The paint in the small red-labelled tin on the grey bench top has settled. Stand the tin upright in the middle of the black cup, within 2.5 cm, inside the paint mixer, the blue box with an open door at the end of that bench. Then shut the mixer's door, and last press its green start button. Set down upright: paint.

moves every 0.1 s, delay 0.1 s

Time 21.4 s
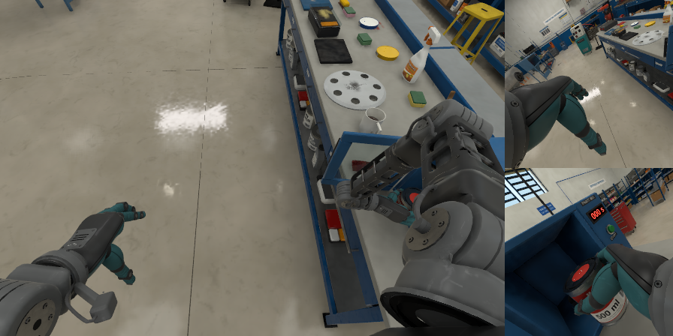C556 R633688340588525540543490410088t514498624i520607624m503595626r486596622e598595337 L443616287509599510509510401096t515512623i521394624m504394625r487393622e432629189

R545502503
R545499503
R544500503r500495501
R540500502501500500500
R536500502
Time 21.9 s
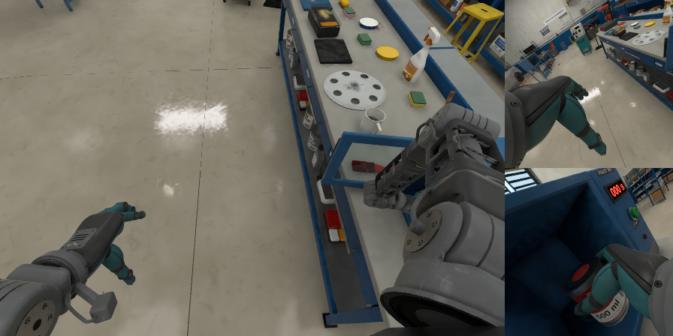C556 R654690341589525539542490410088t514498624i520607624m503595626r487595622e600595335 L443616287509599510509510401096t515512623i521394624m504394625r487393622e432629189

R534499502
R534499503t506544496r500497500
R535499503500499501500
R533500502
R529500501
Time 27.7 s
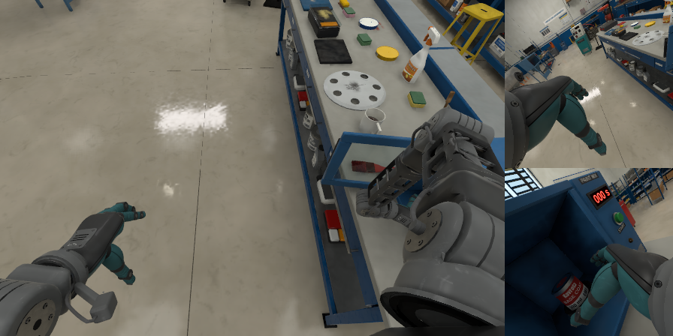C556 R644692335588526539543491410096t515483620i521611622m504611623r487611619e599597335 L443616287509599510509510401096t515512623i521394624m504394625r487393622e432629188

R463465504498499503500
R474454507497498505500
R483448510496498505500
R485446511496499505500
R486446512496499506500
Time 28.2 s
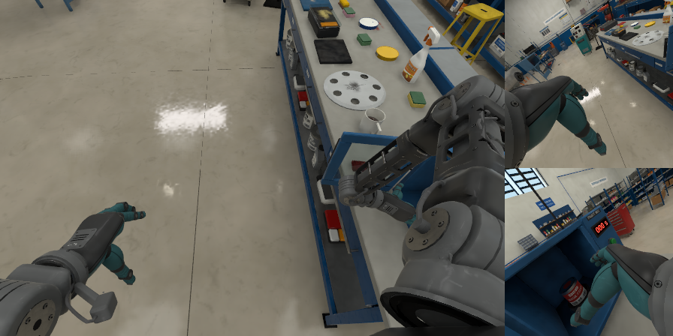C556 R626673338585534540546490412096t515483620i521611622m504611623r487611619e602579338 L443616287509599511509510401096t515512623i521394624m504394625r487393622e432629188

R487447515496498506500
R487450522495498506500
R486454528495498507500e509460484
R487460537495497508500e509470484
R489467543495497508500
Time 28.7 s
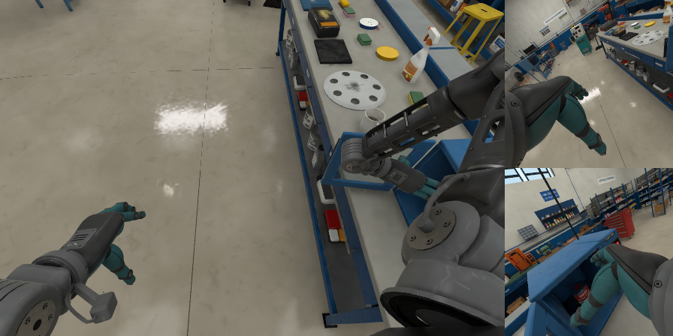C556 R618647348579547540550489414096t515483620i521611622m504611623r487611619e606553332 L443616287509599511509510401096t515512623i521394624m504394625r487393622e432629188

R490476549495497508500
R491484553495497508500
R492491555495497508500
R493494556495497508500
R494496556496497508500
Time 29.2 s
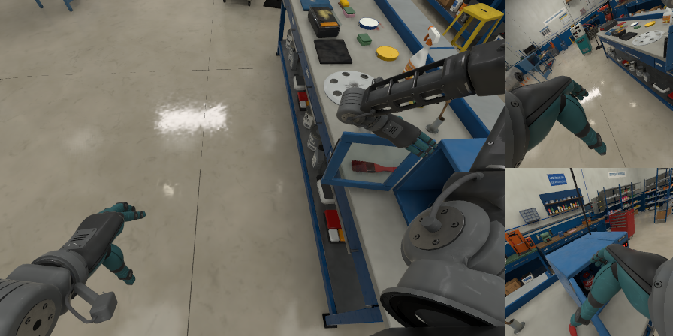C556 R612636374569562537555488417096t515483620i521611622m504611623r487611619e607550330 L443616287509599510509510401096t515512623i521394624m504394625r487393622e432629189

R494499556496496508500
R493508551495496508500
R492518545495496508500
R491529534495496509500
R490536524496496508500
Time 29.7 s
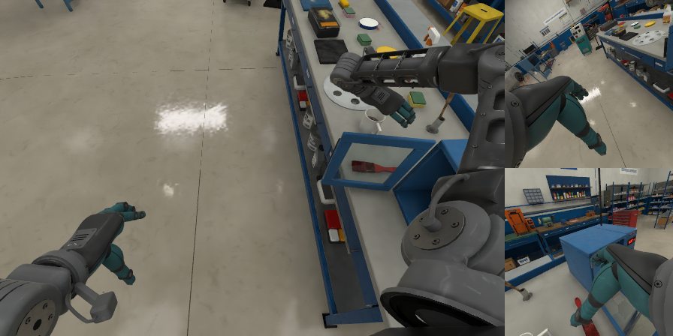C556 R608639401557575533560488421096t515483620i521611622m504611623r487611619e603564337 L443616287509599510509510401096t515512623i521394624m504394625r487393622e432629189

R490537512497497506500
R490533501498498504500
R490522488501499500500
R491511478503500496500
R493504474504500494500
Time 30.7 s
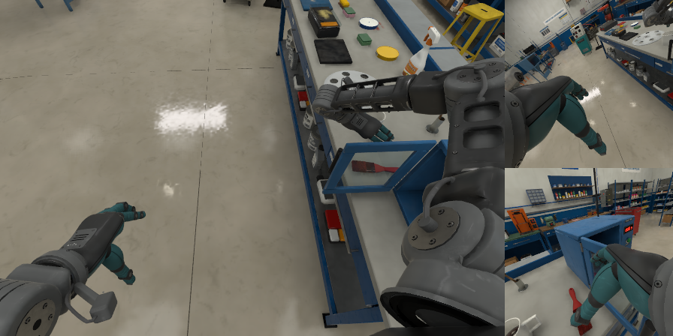C556 R600656393561570537562488422096t515483620i521611622m504611623r488611620e599575340 L443616287509599510509510401096t515512623i521394624m504394625r487393622e432629189

R502501459501503498500r499502499
R506501459500503500500r500501500
R510500461500504500500m499501499
R514500462
R519501464499503500500r500499500e508480492
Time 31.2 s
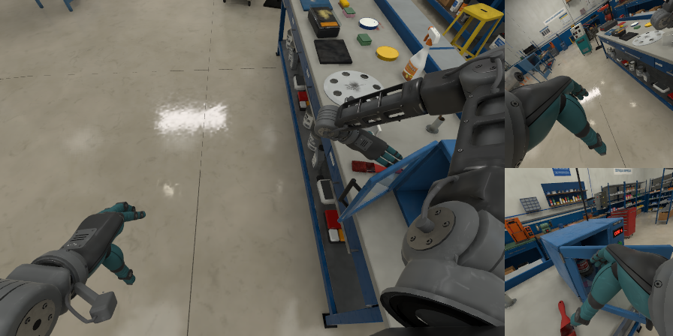C556 R601657373565566537558488419096t515484620i521611622m505609624r487612619e602566338 L443616287509599511509510401096t515512623i521394624m504394625r487393622e432629189

R523501467499504500500m499503499
R524500473500504500500m499503499
R525500479500503500500m500501500
R523500484
R521500488499502500500
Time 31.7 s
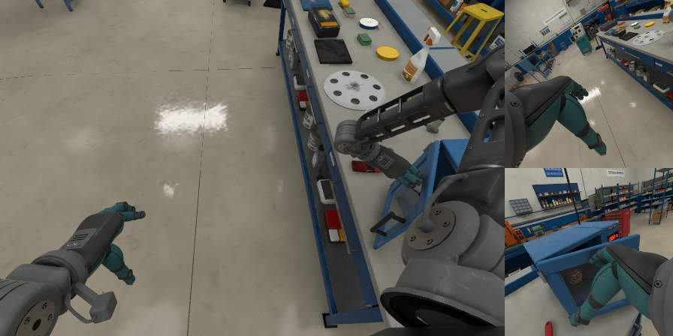C556 R613657357567566533554488416096t515484620i521608623m503612622r487611619e605556334 L443616287509599510509510401096t515512623i521394624m504394625r487393622e432629189

R518500492500502500500i500503498
R516500495m500499500
R514500496500501500500i500503499
R513500497
R512500498500501500500
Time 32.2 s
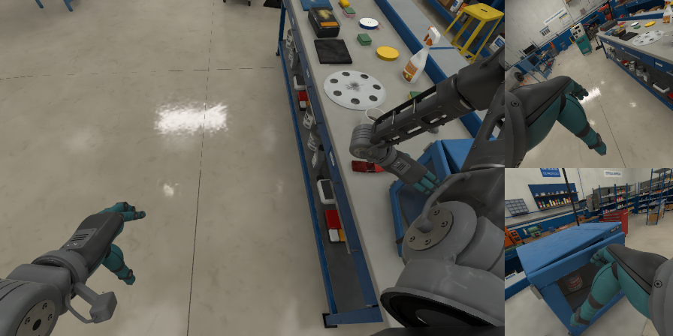C556 R622657352568566531551487415096t515484620i521610621m504611623r487611619e605551332 L443616287509599511509510401096t515512623i521394624m504394625r487393622e432629189

R511499498
R508499498
hold
Ri501501500
Ri501500500
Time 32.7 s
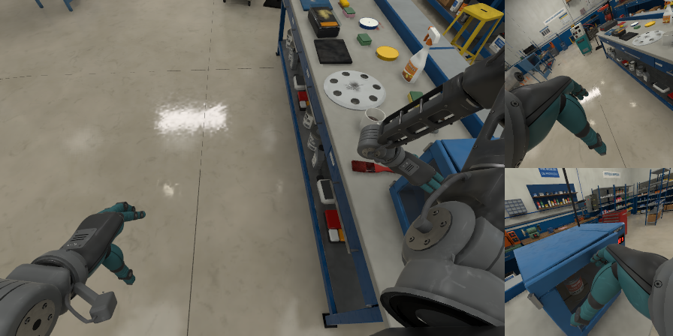C556 R627657351568567530551487415096t515484620i521612621m504611623r487611619e605549331 L443616287509599510509510401096t515512623i521394624m504394625r487393622e432629189

hold
Ri500499500
R499501500i500499500
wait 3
R501500500
R503500500
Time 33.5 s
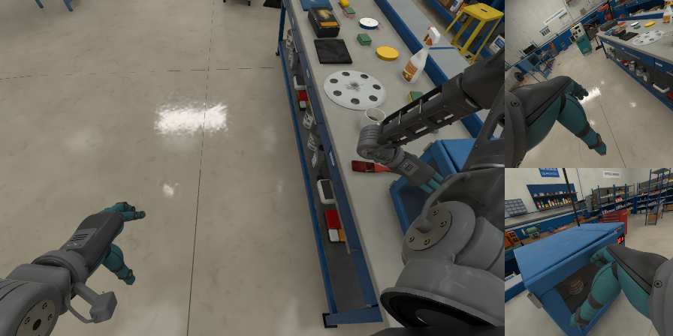C556 R627657351568567531551487415096t515484620i521610621m504611623r487611619e605549332 L443616287509599510509510401096t515512623i521394624m504394625r487393622e432629189

R505500500
R506500500
R507500500
R506500501
R506500501
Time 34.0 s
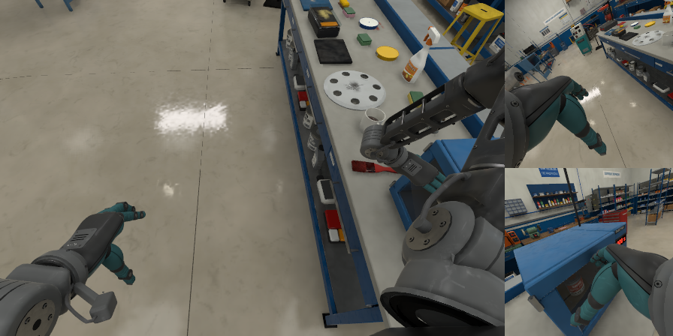C556 R629657351568567531551487415096t515484620i521610621m504611623r487611619e605549331 L443616287509599510509510401096t515512623i521394624m504394625r487393622e432629189

R506500500
R507500500
R509500500
R500500500
hold
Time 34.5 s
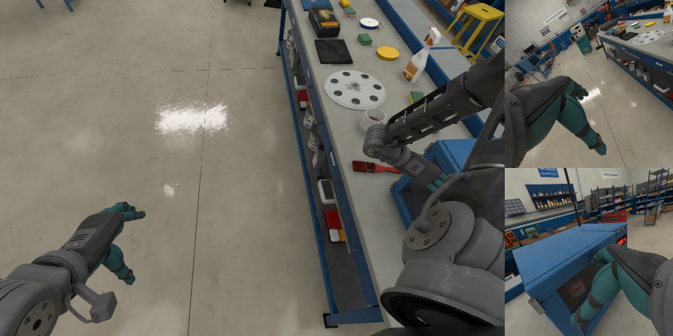C556 R631657351569567529549487414096t515484620i518608622m504611623r487611619e605548331 L443616287509599511509510401096t515512623i521394624m504394625r487393622e432629189

Ri504503500
hold
hold
Ri503502499
R497500497
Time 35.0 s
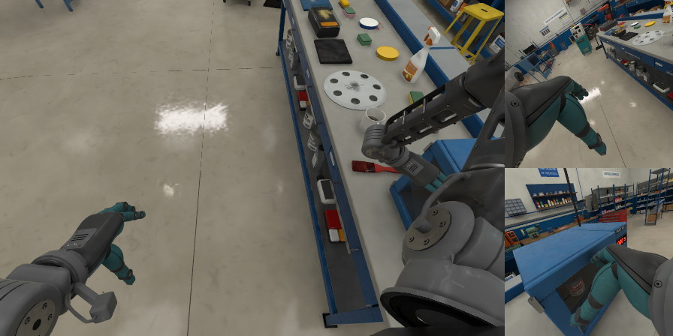C556 R630657351568567530550487414096t515484620i521610623m504611623r487611619e605549331 L443616287509599510509510401096t515512623i521394624m504394625r487393622e432629189

R487500491500500500500
R481501480i501501499
R483504465500501499500i498499500
R490506454500502498500
R495507449500502498500
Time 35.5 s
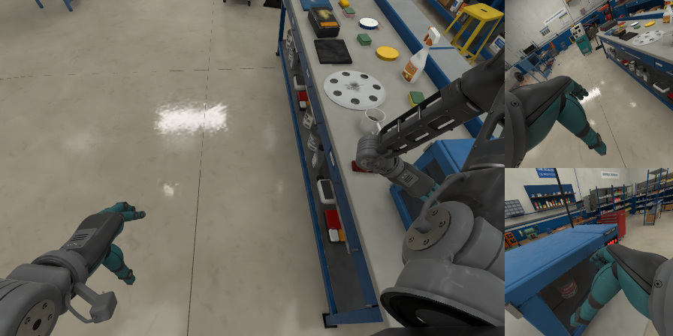C556 R624657343569566530550488414096t515484620i523611621m504611623r487611619e605549332 L443616287509599510509510401096t515512623i521394624m504394625r487393622e432629189

R497507449500502499500
R498507449500502499500
R500509449500503498500
R501515451500503498500
R502525459
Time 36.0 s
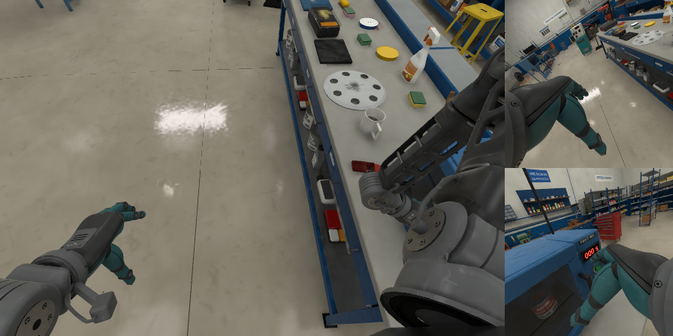C556 R622662313572564528546487412096t515484620i521610622m504611623r487611619e604553334 L443616287509599510509510401096t515512623i521394624m504394625r487393622e432629189

R505537472500501499500
R507543484
R508542491
R510533496
R513518499
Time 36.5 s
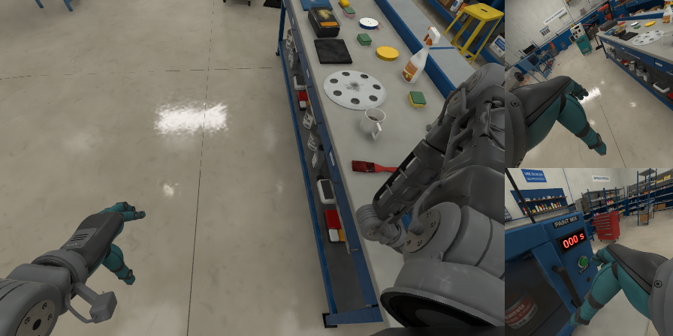C556 R626681302573563527545486412096t515484620i521610622m504611623r487611619e603575337 L443616287509599510509510401096t515512623i521394624m504394625r487393622e432629189

R513506500
hold
hold
hold
hold
R500500501
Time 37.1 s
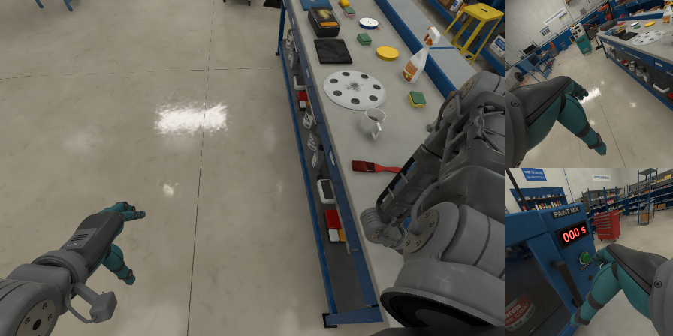C556 R630684301573563527545486412096t515484620i521610622m504611623r487611619e603578337 L443616287509599510509510401096t515512623i521394624m504394625r487393622e432629189

R502499502
R503498503
R505498502
R506499501
R506500501
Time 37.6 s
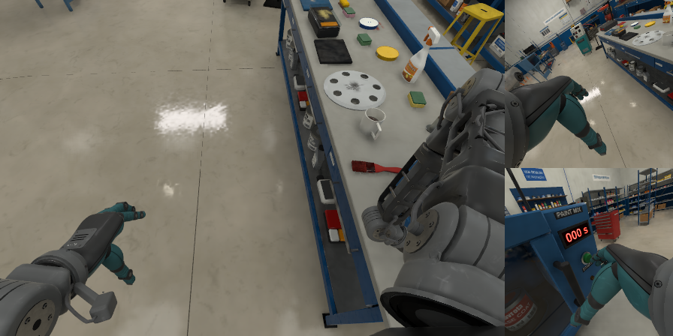C556 R631684302573563527545486412096t515484620i521610622m504611623r487611619e603577337 L443616287509599510509510401096t515512623i521394624m504394625r487393622e432629189

R506500501
R506500500
R506500500
R506500500
R507500500
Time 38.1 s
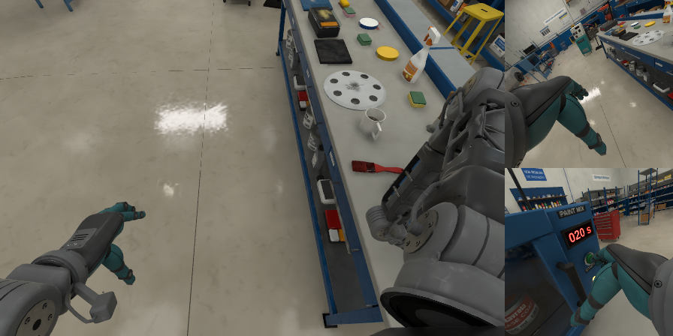C556 R634684303573563527544486411096t515484620i521610622m504611623r487611619e604576337 L443616287509599510509510401096t515512623i521394624m504394625r487393622e432629189

R509500501
R500500500
hold
Ri502501500
hold
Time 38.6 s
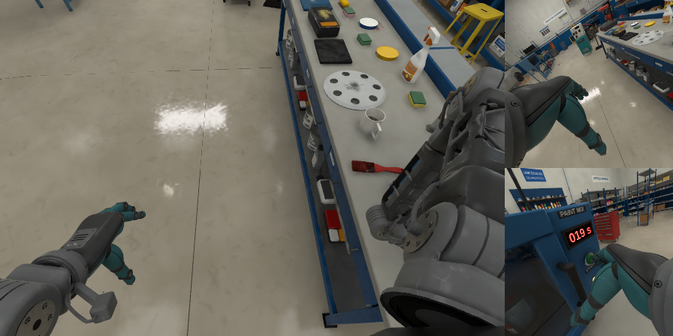C556 R634684303573563526544486411096t515484620i521610622m504611623r487611619e604576337 L443616287509599510509510401096t515512623i521394624m504394625r487393622e432629189

hold
hold
R490500499
R477499498
R463495492
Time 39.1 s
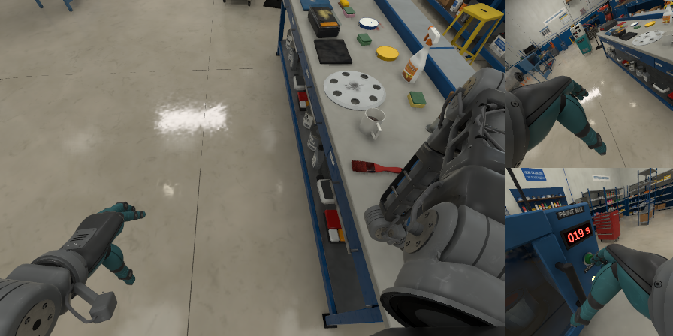C556 R631683302573563527544486411096t515484620i521610622m504611623r487611619e604576337 L443616287509599510509510401096t515512623i521394624m504394625r487393622e432629189

R455490487
R454487484
R457486484
R466489487
R477492491
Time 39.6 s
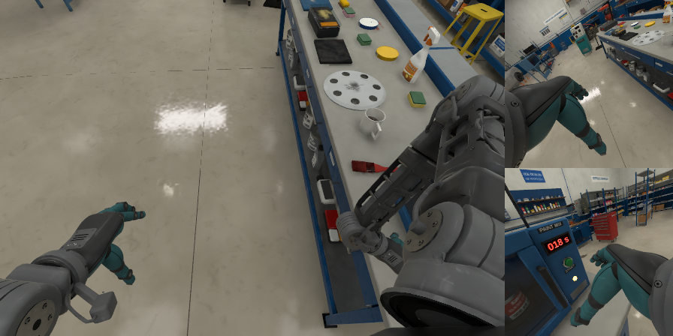C556 R609678296572563527545487412096t515484620i522611622m504611623r487611619e602581337 L443616287509599510509510401096t515512623i521394624m504394625r487393622e432629189

R489496495
hold
R500500500
hold
hold
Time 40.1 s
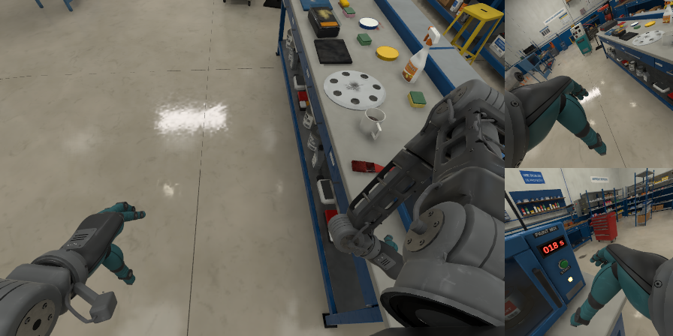C556 R604676294573563527545487412096t515484620i522611622m504611623r487611619e601584337 L443616287509599510509510401096t515512623i521394624m504394625r487393622e432629189

hold
hold
hold
hold
hold
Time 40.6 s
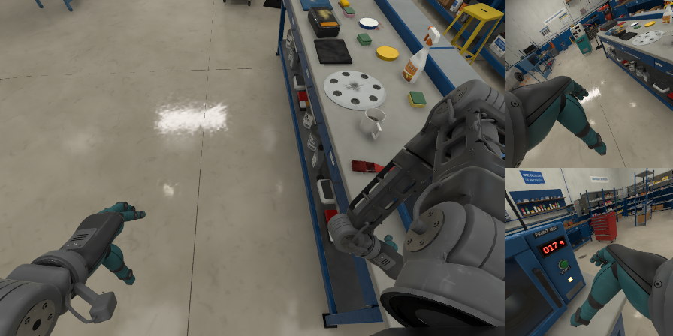C556 R604676294573563527545487411096t515484620i522611622m504611623r487611619e601584337 L443616287509599510509510401096t515512623i521394624m504394625r487393622e432629189

hold
hold
hold
hold
hold
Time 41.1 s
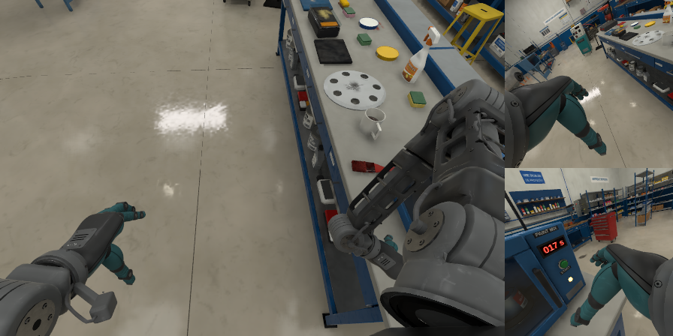C556 R604676294573563527545487411096t515484620i522611622m504611623r487611619e601584337 L443616287509599510509510401096t515512623i521394624m504394625r487393622e432629189

hold
hold
hold
hold
hold
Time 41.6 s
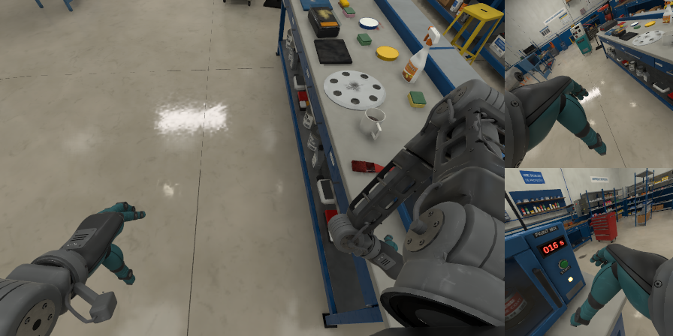C556 R604676294573563527545487411096t515484620i522611622m504611623r487611619e601584337 L443616287509599510509510401096t515512623i521394624m504394625r487393622e432629189

done
